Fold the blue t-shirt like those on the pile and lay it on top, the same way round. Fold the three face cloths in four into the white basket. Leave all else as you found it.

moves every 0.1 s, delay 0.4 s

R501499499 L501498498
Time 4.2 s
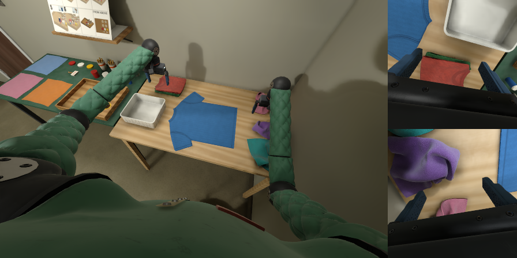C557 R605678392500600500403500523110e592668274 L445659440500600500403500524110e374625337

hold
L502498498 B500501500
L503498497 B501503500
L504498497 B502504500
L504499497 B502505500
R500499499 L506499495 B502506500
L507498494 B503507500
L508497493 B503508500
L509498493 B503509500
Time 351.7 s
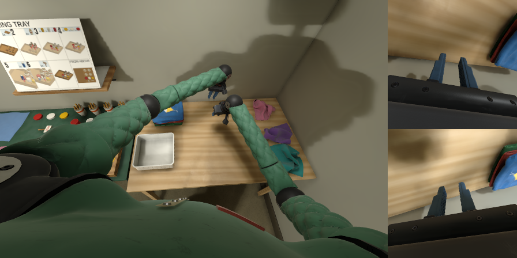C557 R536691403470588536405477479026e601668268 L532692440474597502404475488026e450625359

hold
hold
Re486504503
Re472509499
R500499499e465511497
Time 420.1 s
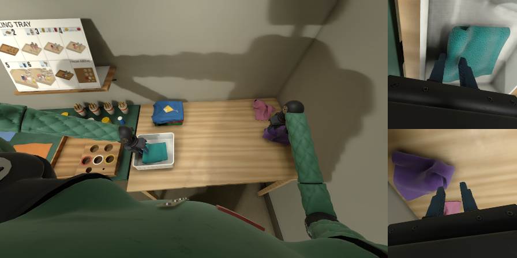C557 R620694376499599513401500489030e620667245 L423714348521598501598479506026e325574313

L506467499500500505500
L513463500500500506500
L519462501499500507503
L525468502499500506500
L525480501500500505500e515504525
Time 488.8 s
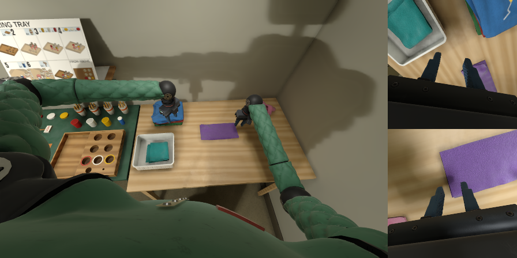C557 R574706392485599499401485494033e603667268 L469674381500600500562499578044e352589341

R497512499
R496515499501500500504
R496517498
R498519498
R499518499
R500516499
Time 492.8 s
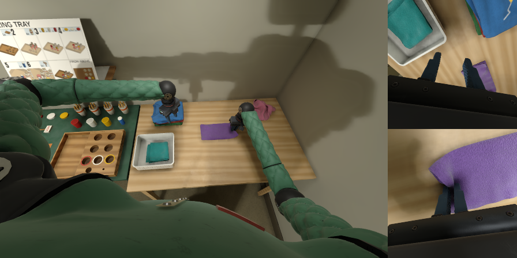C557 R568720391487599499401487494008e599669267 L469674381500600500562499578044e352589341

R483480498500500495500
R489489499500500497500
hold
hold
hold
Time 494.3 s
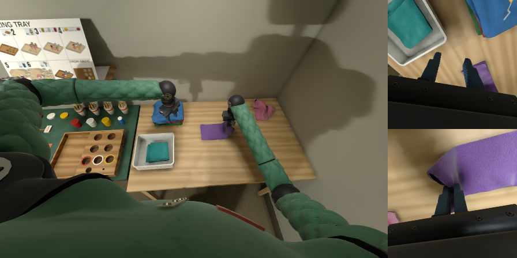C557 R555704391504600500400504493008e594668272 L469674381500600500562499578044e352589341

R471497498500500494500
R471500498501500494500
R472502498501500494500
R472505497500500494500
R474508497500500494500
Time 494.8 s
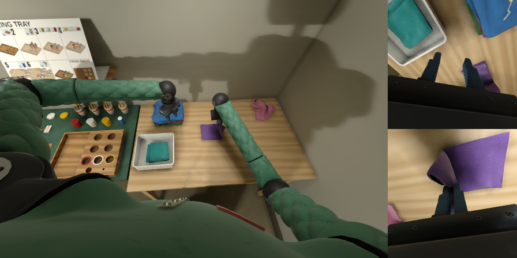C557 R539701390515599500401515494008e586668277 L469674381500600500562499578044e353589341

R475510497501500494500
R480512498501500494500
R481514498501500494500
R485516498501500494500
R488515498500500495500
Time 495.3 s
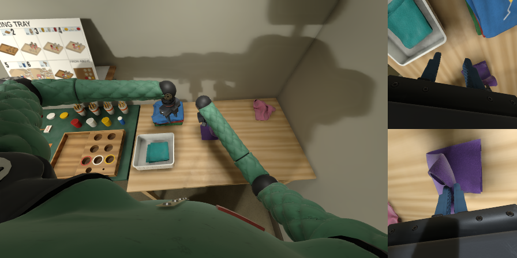C557 R524705389527596501404527495008e576668281 L469674381500600500562499578044e353589341

R494509498500500497500
hold
hold
hold
R498505499500500498500
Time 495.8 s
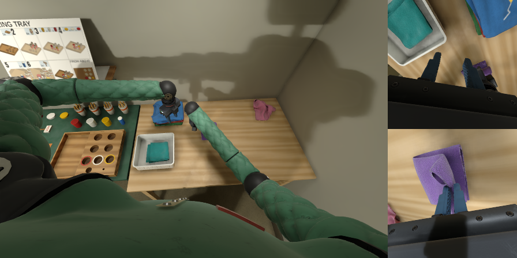C557 R517713389536593502407536495008e569668283 L469674381500600500562499578044e354589341

R496512499501500496500
R497512499501500496500 L500499499
R499509499500500498506
R499505499500500505500
R498501499500500513516
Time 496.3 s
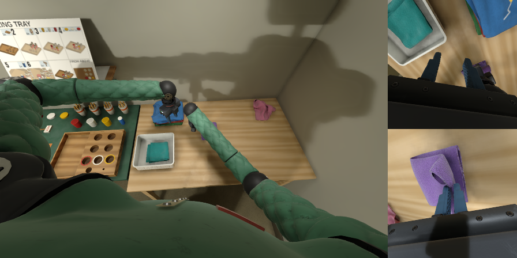C557 R516716389539592502408539495008e567667284 L469674381500600500562499578044e353589342

R497500498499501516500
R495500498499500516506
R493499499500500515500
R492499498499500513500
R491498498499500511500
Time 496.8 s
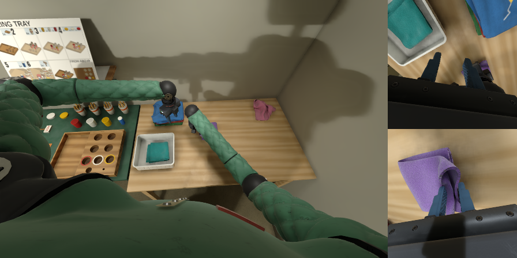C557 R514720389526597501403526495024e567669280 L470674381500600500562499578044e354589341

R491497499500500510500
R490498498
R488498497500500502500
R487497498
R488496498
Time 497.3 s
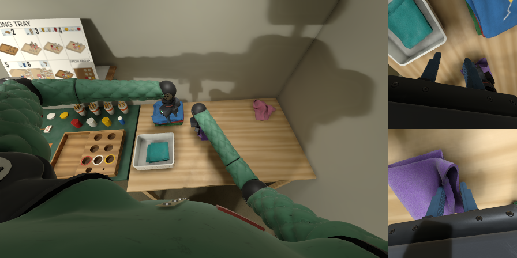C557 R510719389502600500400502495030e566672276 L469674381500600500562499578044e353589342

R489492498
R490486498
R495479499500500502500
R503474499500500504500
R512472499500500505500
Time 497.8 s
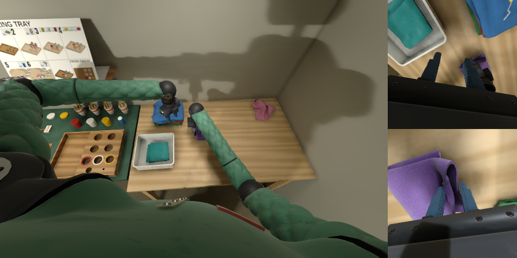C557 R503718388501600500400501495030e562672276 L469674381500600500562499578044e354589342

R517473500500500504500
R513482500e508496508
R505493499500500501500
R501499499
hold
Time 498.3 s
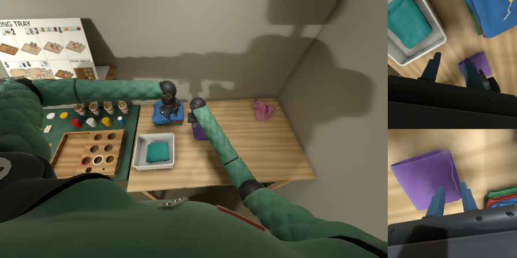C557 R505705388494600500400494495030e564672276 L470674381500600500562499578044e354589342

R501498499
R508495501
R517492503
R526488505500499500500
R531485507
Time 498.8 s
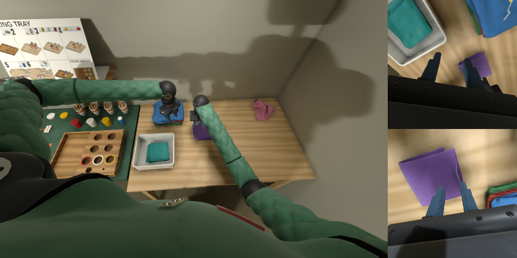C557 R506703388494600500400494495030e566671276 L469674381500600500562499578044e353589341

R536483508500499500500
R538484508 L501499499500501500500
R539484508500499500500 L506501500499503501500
R541486508 L514503501499506501500
R542488509500499500500 L522505502499511502500e524505519
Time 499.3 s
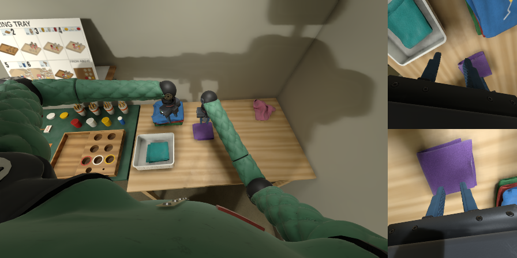C557 R520697392494600500400494494030e574670278 L469674381500600500562499578044e353589342

R541491508 L527507504499513502500
R541492507500499499500 L532509505498515502500
R542491507 L533512504498517503500
R542491507500500499500 L534513504499517503500
R542492507500500498500 L534513505499517503500
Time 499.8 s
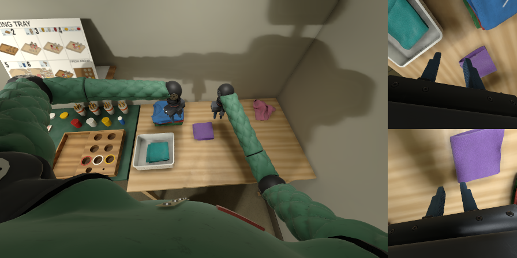C557 R542691397494600500401494492030e586666281 L478677382498600498573503568044e362591348

R541493506 L533513505498516503500
R543492507501499499500 L533515504498515503500
R543493507501499499500 L535516504499513503500
R542494506500499499500 L537516505500511504500e549510517
R542494506500500499500 L538517505500510504500e551510515
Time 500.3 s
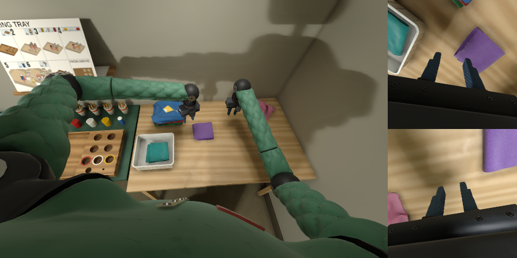C557 R565687401496600499400496491030e598662282 L495685385491600496591510541044e382597359

R543495507500500498500 L539518505500510504500e553511512
R543495506 L536520505500510504500
R543496506501499499500 L533522504500510504500
R539496505501499499500 L526523503500510504500
R535496505 L521526502499509504500
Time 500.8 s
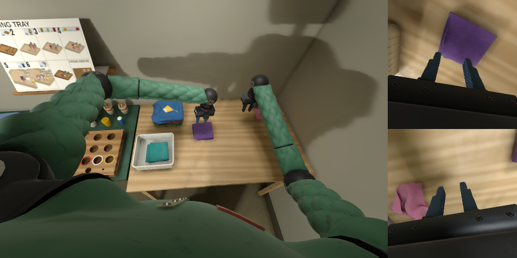C557 R588685405498600500401498490030e609657283 L515696389483599497596517520044e406602366

R526498503500500499500 L513531501500505502500
R518498502 L508535500
R509497501 L502529499
L499518499
L498510499
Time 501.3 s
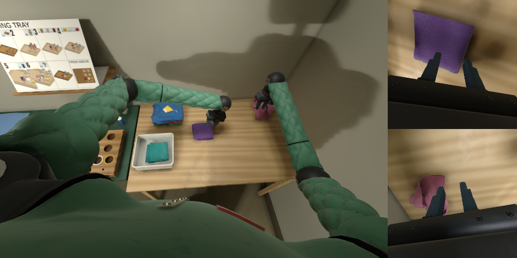C557 R608684408500600500401500489030e617651283 L528711391476597499597524504044e426609367

L499506499
L500503500
L500502499500501500495
L498500499
L497499499500500500491
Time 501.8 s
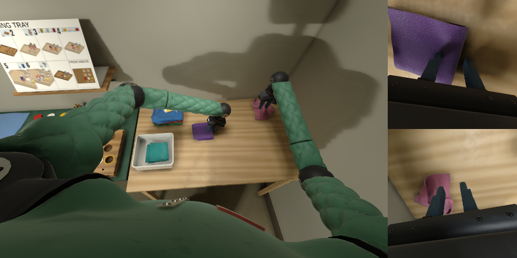C557 R610684409500600500401500489030e619651284 L529722391476597499597524504044e430615365

L497499499e505500501
L497499499500500499487e505500501
L497499500
L497499499500500500494
L497499499
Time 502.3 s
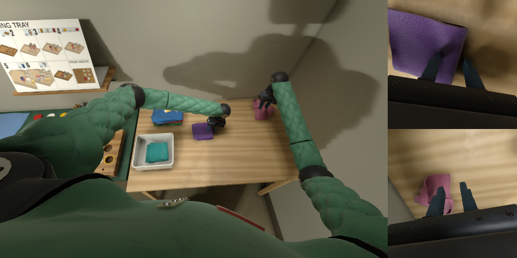C557 R610684409500600500401500489030e618651284 L529722391476597499597524503044e430614365

L497499499500500500497
L497500499
L497500499500500500495
L496500499
L496500499500500499494
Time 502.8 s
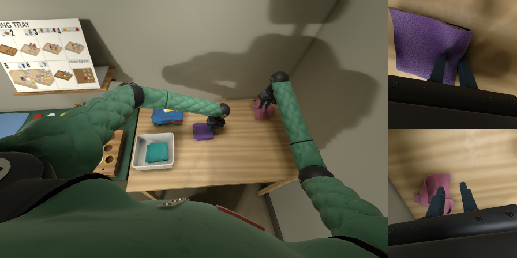C557 R610684409500600500401500489030e619651284 L528722391476597499597524503023e429614365

L496500500
L496500500
hold
L498500499500500501492
L498500499500500501492
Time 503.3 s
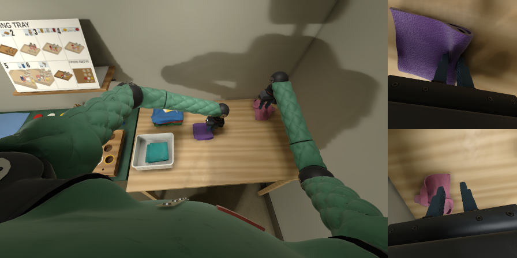C557 R610684409500600500401500489030e619651284 L527722391476597499597524503017e428614365

L498500499500500500493
L497500499500500500493
L497500499500500500493
hold
hold
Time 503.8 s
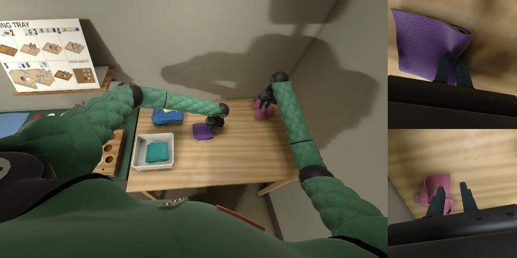C557 R610684409500600500401500489030e618651284 L527722391476597499597524503015e428614365

hold
hold
hold
hold
R497498499
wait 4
L497494499501499499500
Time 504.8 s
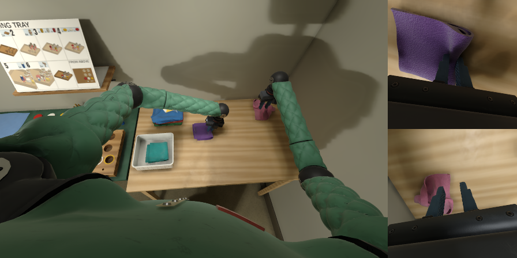C557 R610684409500600500401500489030e618651284 L526722391476597499597524503014e428614365

L496487499501499497500
L494480499500500496500
L494474498500500495500
L492471497500499495500
L491469497500499495500
L489468498500498494500
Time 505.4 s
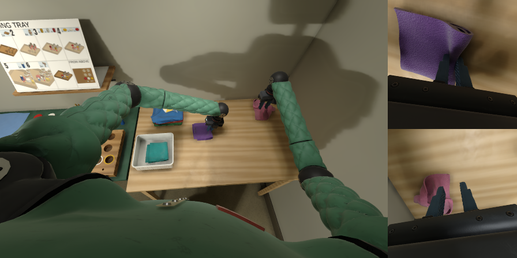C557 R610684409500600500401500489030e618651284 L525718390479598500598521504013e423612365

L487469497500498494500e476487501
L487471497500498494500
L488473497500497495500
L487476496500492497500
L487478495501486498500
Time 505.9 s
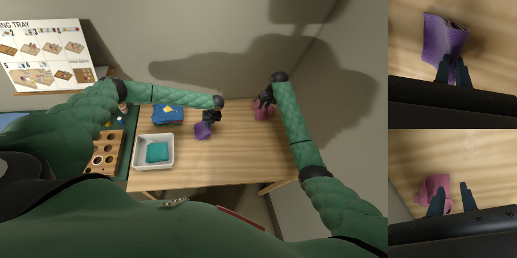C557 R610684409500600500401500489030e619651284 L521702389489599500599511506013e408604366

L487480494501483498500
L487481493500483499500
L487482493500483499500
L488484492500483499500
L487486492500483499500
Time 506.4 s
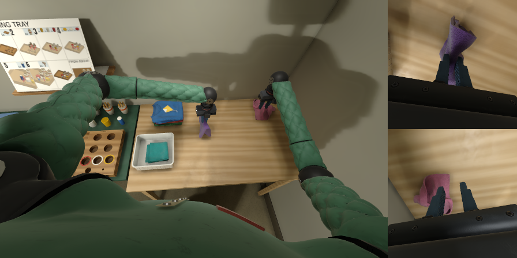C557 R610683409500600500401500489030e619651284 L514689388497600500597503522013e395600364

L487487492501484499495
L487489492501483499495
L488490492500483499495e490499495
L488491492500483500500
L489490492500483500500
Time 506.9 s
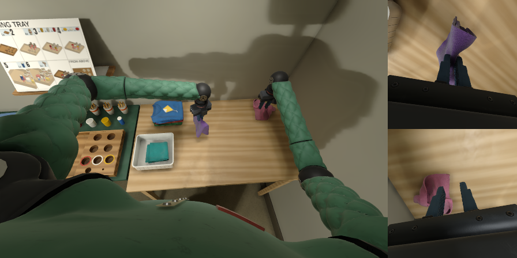C557 R610683409500600500401500489030e619651284 L507680384499600500585501552010e385599360

L488491492499483500500
L488491492499483500500
L489492492500483500500
L489492492500483500500
L489493492500483500500
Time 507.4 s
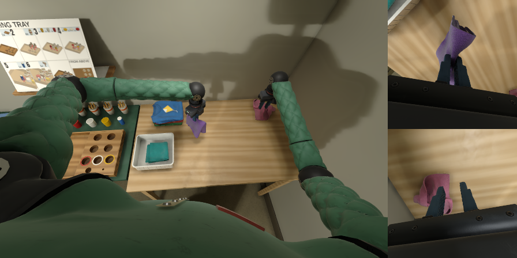C557 R610684409500600500401500489030e619651284 L501676381500600500564499577009e377599356

L489493491500482500500
L489493491500483501500
L488494492500483501500
L488495492500482500500
L488495492500482500500e491499494
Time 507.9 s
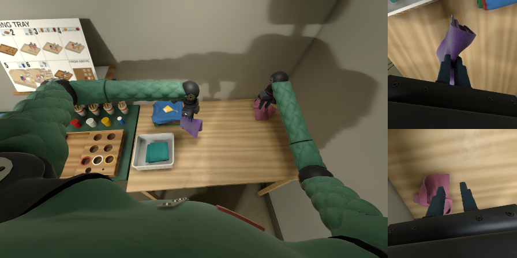C557 R610684409500600500401500489030e619651284 L494672377501600500536500593009e371599351

L488495491500482500500
L488496491500483500500
L488497491500483500500
L488498491500483500500
L487498491501482501500
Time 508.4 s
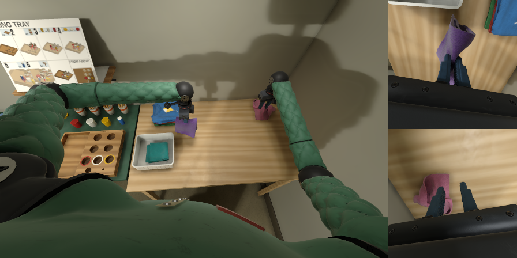C557 R610684409500600500401500489030e619651284 L488670373500600500504500600009e364599347

L487497491501482501500
L487497491501482501500
L487498491501483501500
L487498491501483500500
L487498491501483500500
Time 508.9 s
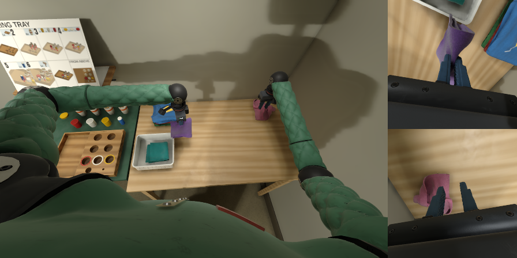C557 R610684409500600500401500489030e619651284 L480669369500600501471499596009e357600341

L486498491500483501500
L487498490500483501500e493498494
L486498491501482501500e491496493
L485498491501483501500
L485498491501483501500
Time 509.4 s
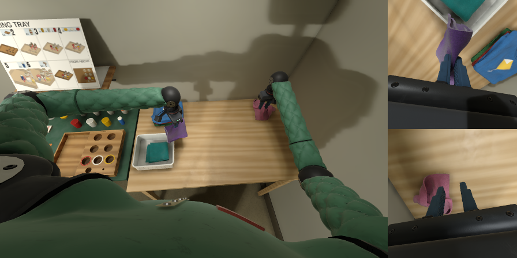C557 R611684409500600500401500489030e619651284 L473669365498600502442497581009e351599335

L485498491501483501500
L485499490501483501500
L484499491501483501500
L483499491501482502500
L482500491500482503500
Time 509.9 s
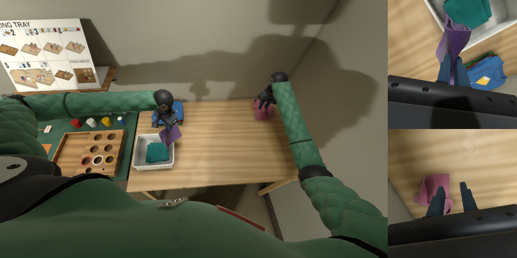C557 R611684409500600500401500489030e619651284 L464668360496600503419495558009e344597329

L482502491500483503500
L482503491501483502500
L481502491501483502500
L481502491500483503500
L482503491500484503500
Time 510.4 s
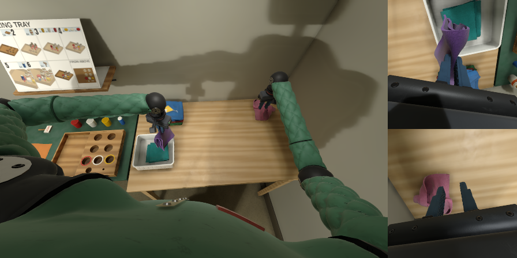C557 R611684410500600500401500489030e620651285 L455669356492600502405492529009e338595322

L484503492501486502500
L487502494501489502500
L491501496500492501500
L496500497500496501500
hold
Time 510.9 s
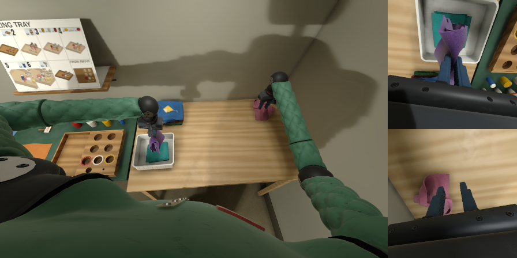C557 R611684410500600500401500489030e620651285 L444671352488599499401488499009e332592315

hold
hold
hold
hold
hold
